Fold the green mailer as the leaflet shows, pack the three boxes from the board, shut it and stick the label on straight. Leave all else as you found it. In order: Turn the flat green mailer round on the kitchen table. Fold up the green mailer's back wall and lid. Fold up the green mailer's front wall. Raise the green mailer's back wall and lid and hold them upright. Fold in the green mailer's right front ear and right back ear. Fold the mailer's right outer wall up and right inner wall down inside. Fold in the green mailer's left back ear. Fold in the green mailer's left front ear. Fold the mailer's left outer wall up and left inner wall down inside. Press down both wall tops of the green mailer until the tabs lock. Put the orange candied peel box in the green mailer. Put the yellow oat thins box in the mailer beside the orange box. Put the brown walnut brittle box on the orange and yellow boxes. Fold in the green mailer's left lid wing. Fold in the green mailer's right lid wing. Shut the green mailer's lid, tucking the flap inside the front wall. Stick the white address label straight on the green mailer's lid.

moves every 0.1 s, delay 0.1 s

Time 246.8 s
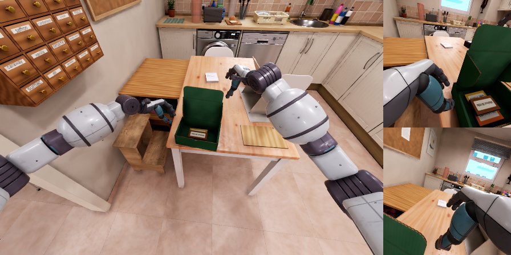C548 R549598420480590539512463592100t522498653i530618655m506618654e618604290 L471640403563577488482499402041t521472653i529412654m505411654e371595289 E504548

R459490514496505488500 L498517544498504491500
R458492511496505490500 L501515541498504492500e543513527
R458495507497504492500 L504516535499504494500e543509527
R460498503498503494500 L508514528500504495500e541506525
R460502501498502496500 L511516521499504496500
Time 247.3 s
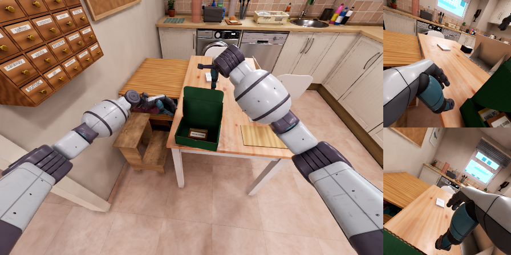C548 R528593425500594534513467593100t522498653i530618655m506618654e598598307 L471648424573566480474500404041t521472653i529412654m505411654e395602303 E504548

R460503501498502497500e469494516 L512514520499504497500
R463503500498502498500 L511514518500504498500
R477502500 L507509511500502499500
hold
R500500499500500500500
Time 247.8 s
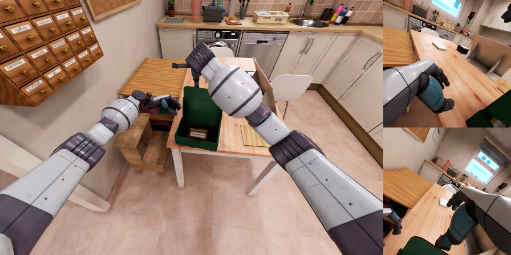C548 R511595425505595531515469594100t522498653i530618655m506618654e585596312 L476654432575561474468500405041t521472653i529412654m505411654e410601313 E504548

hold
hold
L500501501
hold
R501501500
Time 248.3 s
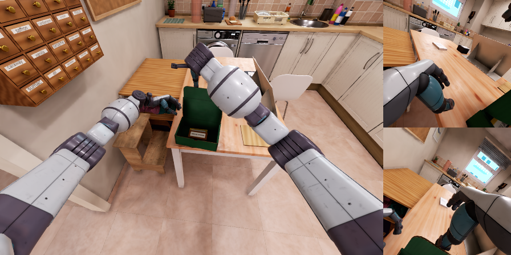C548 R511595425505595531515469594100t522498653i530618655m506618654e585596312 L476654432575562475468500405041t521472653i529412654m505411654e410601313 E504548

hold
hold
hold
hold
R520502498500501503500 L500488503500502500500
R540503496499501506500 L501475507500503500500
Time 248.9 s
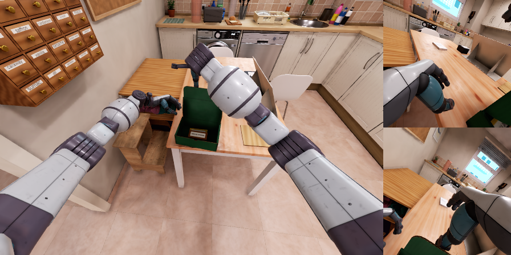C548 R512595425504595531515469594100t522498653i530618655m506618654e588597311 L476654432575562474468500405041t521472653i529412654m505411654e410600313 E504548

R551503495499501507500e537508481 L502468509500503500500
R550503495500501507500e537506480 L503469508500504500500
R547505494500501507500e536508477 L502470506
R545508493500500508500e534509475 L504468504
R544512490499499508500e534510471 L506469499
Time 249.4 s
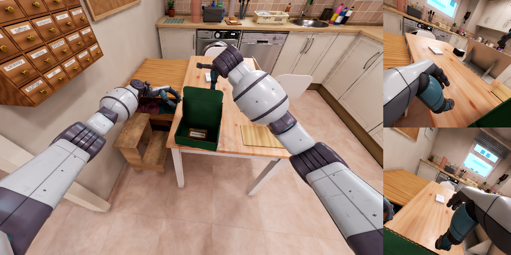C548 R537597422493595530520472594100t522498653i530618655m506618654e607602299 L477637436573562471463500407041t521472653i529412654m505411654e409592318 E504548

R544513487499499508500e533509469 L509466496
R541516485500499507500e532509468 L511467494500499500500
R535519484500498507500 L515471493500498500500
R521523480499498506500 L520478490
R507525475499499506500 L525482488
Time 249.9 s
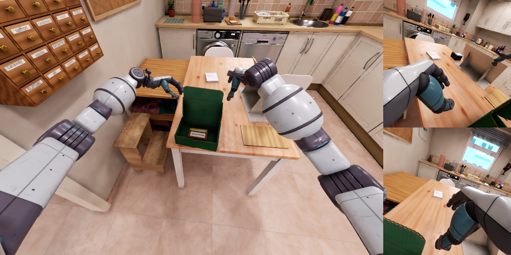C548 R558606415479593529521476595100t522498653i530618655m506618654e623607282 L483620434573562472465500406041t521472653i529412654m505411654e402590316 E504548

R498528473499499505500 L527488486e494499497
R495526474499499504500 L528490485
R493522479 L527492485
R491517486499500502500 L526496485
R489511492499500501500 L523498487
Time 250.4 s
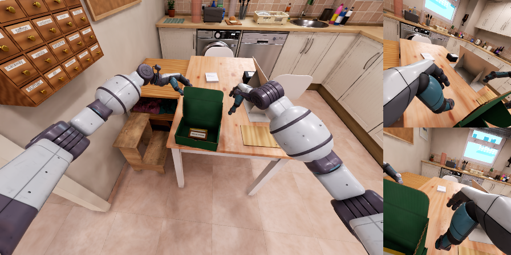C548 R556619402472592528522478595100t522498653i530618655m506618654e626615270 L498614426573562472464500407041t521472653i529412654m505411654e400590315 E504548

R489508495 L520500488
R493505497 L512500492
L504500497
hold
hold
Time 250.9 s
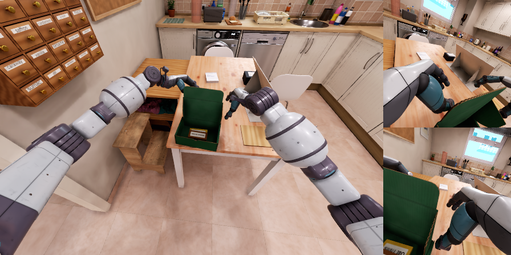C548 R552622400471592527522479595100t522498653i530618655m506618654e625617269 L505614422574562472464500407041t521472653i529412654m505411654e400592314 E504548

hold
hold
hold
R500499500
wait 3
R493500501 L500500498
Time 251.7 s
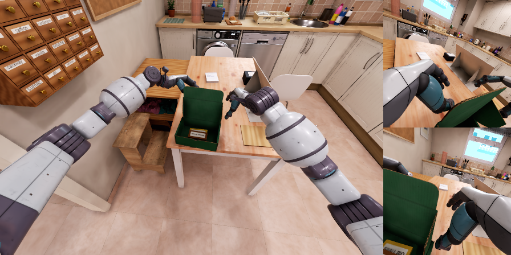C548 R553621400471592527522479595100t522498653i530618655m506618654e625617269 L505614422574562472464500407041t521472653i529412654m505411654e400592314 E504548

R487500502 L500500495
R486502500 L499500491
R489503497 L497501487e486500493
R493506493 L496501482
R496507489e503502493 L495501478
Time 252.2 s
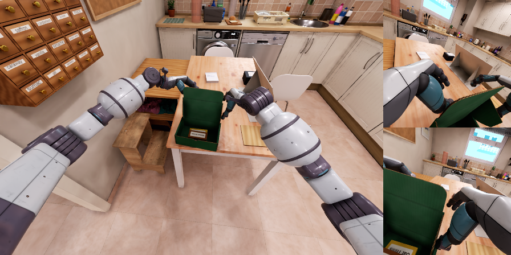C548 R547622399471592527522479595100t521497653i530618655m506618654e621619270 L505614417574562472464500407041t521472653i529412654m505411654e395592310 E504548

R497509488 L494501475
R497510488 L494502475
R496513487 L494506476
R497513488 L494508477
R498515490 L495510477
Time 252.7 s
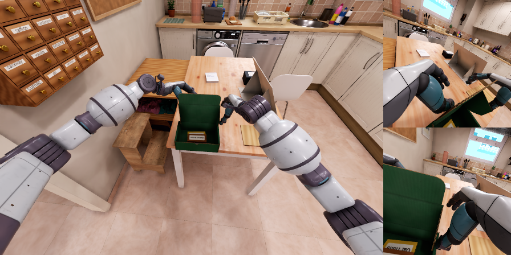C548 R545627393471592527522479595100t522497653i530618655m506618654e623621266 L502616405574562472465500406040t521472653i529412654m505411654e386594304 E504548

R498516490 L495511477
R498516491 L495513478e485502485
R498516492 L495513481
R499510496 L497509488
hold
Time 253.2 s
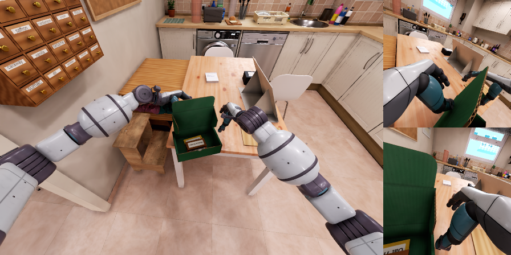C548 R544636388471592527522479595100t522497653i530618655m506618654e623625259 L499623393574562472465500406040t521472653i529412654m505411654e378596295 E504548

hold
R500500500
R501500497 L500500501
R505499487 L497498506
R511498476 L493496512
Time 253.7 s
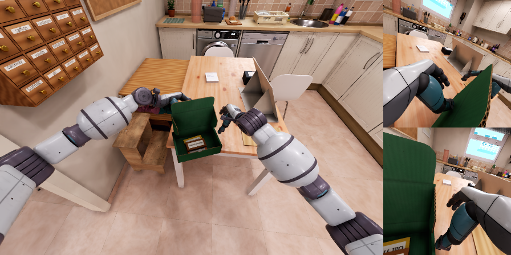C548 R545637387471592527522479595100t522497653i530618655m506618654e624625257 L499623393574562472464500407040t521472653i529412654m505411654e378596295 E504548

R512498470e521494476 L489496514
R510499468e521494476 L486496513
R504499467 L479497509500499500500
R497500465 L472499504
R491500464 L467500501
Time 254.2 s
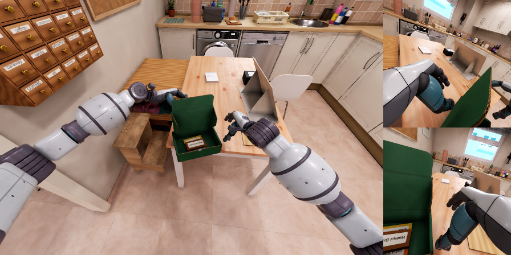C548 R549635370471592527522478595100t522497653i530618655m506618654e633623243 L490621399574562472465500406040t521472653i529412654m505411654e376595294 E504548

R486502465499499500500 L467500499
R479504472 L470501498e486494489
R471505479 L474502498
R463506486e476518505 L476502498
R459507490e471520510 L478503496
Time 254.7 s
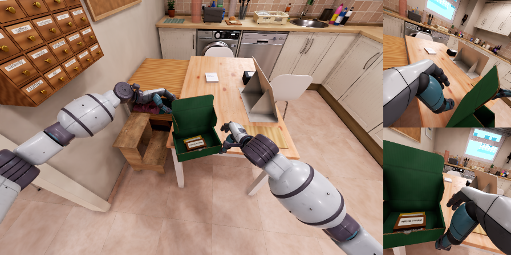C548 R538637355471592527521479595100t522497653i530618655m506618654e627630238 L474621398574562473465500406040t521472653i529412654m505411654e370593289 E504548

R457506491e468521510 L478501496
R458506491e466520509 L479501496
R460507492e467518508 L482503498500499501500
R463508494e469515507 L486504500500498502500
R471512500e475511505 L494508505500494505500
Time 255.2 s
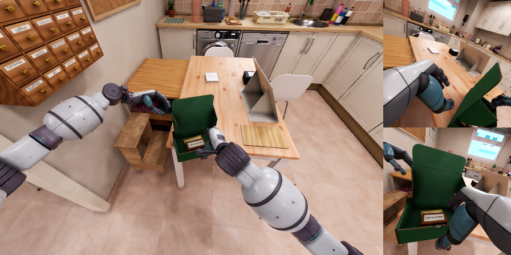C548 R516641350471592527521479595100t522497653i530618655m506618654e610640243 L464622396574562474466500406040t521472653i529412654m505411654e365591284 E504548

R479516505e481508504 L502513510501490509500
R484519508e485506503 L509515514501488511500
R486517509e487505503 L511513514502488511500
R492511506 L507508509502492507500
R497504502
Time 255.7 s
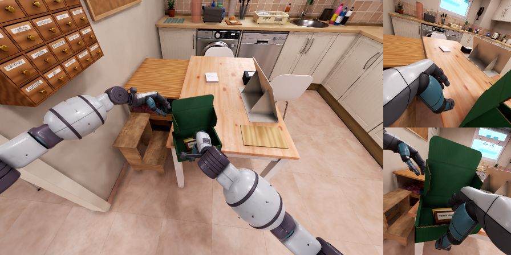C548 R505649352471592526521479596100t522497653i530618655m506618654e601643244 L465629402566574487484498401040t521472653i529412654m505411654e364587287 E504548

hold
hold
hold
hold
R500500506
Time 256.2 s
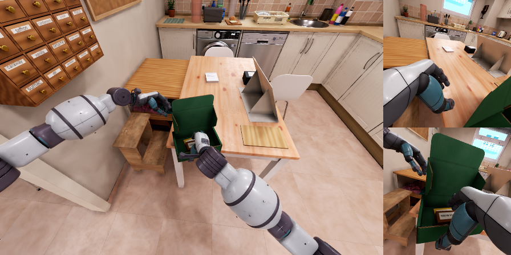C548 R505650353471592526521479596100t522497653i530618655m506618654e602643244 L466629403566574488485498401040t521472653i529412654m505411654e364587287 E504548

R498500512
R498500517
R498500518
R499500520
R499499522e496496516
